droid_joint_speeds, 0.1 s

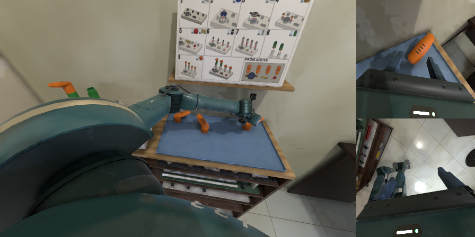R joints 89 92 -67 132 -75 106 -138, 282 -361 257, 0 0 -100, 0 -100 0, 110. L joints 72 31 -86 71 -141 48 57, 699 196 82, 72 -1 -69, -2 -100 0, 62. Torso joints 414. Base. Head 49 41. Camera 84 64 530, 49 57 -66, 76 -65 0

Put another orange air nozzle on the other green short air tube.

[0.00, -0.01, 0.00, -0.01, 0.00, 0.00, 0.00, 0.00, -0.16, -0.15, -0.03, -0.39, -0.02, -0.34, -0.14, 0.44, -0.001, 0.000, 0.000, 0.00, 0.00, 0.00]
